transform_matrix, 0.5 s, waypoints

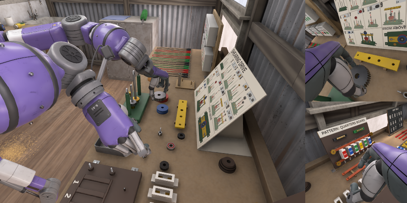R 603 -156 238, 54 18 -82, 31 -95 0, 25, tips 16 19 106, 16 74 108, 6 44 74, -10 40 66. L 669 176 142, 0 0 -100, -80 -60 0, 31, tips 15 -15 124, 15 -78 125, 6 -44 63, -10 -42 56. Base. Camera 606 -421 529, 5 82 -58, 100 -6 0
right matrix: 0.782 0.315 0.538 0.603 0.259 -0.949 0.178 -0.156 0.567 0.000 -0.824 0.238; gripper: 0.025; thumb: 0.016 0.019 0.106; index: 0.016 0.074 0.108; middle: 0.006 0.044 0.074; ring: -0.010 0.040 0.066
left matrix: 0.597 -0.802 0.004 0.669 -0.802 -0.597 0.003 0.176 0.000 -0.005 -1.000 0.142; gripper: 0.031; thumb: 0.015 -0.015 0.124; index: 0.015 -0.078 0.125; middle: 0.006 -0.044 0.063; ring: -0.010 -0.042 0.056
base: 0.000 0.000 0.000

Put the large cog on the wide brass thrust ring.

right matrix: 0.782 0.314 0.539 0.603 0.259 -0.949 0.178 -0.156 0.567 0.001 -0.824 0.239; index: 0.017 0.073 0.108
left matrix: 0.603 -0.798 0.005 0.617 -0.798 -0.603 0.003 0.236 0.000 -0.006 -1.000 0.227; gripper: 0.016; thumb: 0.016 -0.036 0.121; index: 0.017 -0.057 0.121
